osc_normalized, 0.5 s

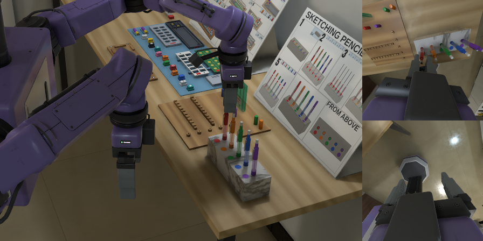R 341 -202 246, 0 0 -100, 0 -100 0, 94. L 545 180 161, 2 0 -100, 4 -100 0, 19. Base. Camera 442 -1065 953, -1 83 -56, 100 2 2

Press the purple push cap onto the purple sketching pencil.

[0.000, 0.000, 0.000, 0.000, 0.000, 0.000, -1.00, 0.187, 0.395, -0.008, 0.004, 0.012, 0.126, 0.60, 0.000, 0.000, 0.000]
